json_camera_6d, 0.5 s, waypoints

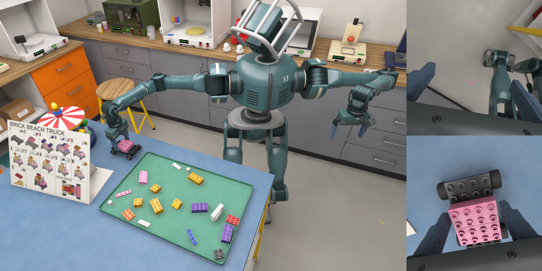R -405 39 1288, 4 75 65, 41 -61 68, 72. L 615 -2 1113, 6 76 65, -100 4 4, 110. Base. Camera 906, -5 -75 -66
{"right": {"position": [-0.405, 0.039, 1.288], "rotation": [-0.909, -0.241, 0.340, 0.414, -0.610, 0.676], "gripper": 0.072}, "left": {"position": [0.615, -0.002, 1.113], "rotation": [-0.003, 0.653, -0.757, -0.998, 0.040, 0.039], "gripper": 0.110}, "base": [0.000, 0.000, 0.000]}

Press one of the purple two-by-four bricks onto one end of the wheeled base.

{"right": {"position": [-0.363, 0.037, 1.232], "rotation": [-0.962, -0.144, 0.232, 0.269, -0.639, 0.721], "gripper": 0.077}, "left": {"position": [0.615, -0.002, 1.113], "rotation": [-0.003, 0.653, -0.757, -0.998, 0.040, 0.039], "gripper": 0.110}, "base": [0.000, 0.000, 0.000]}
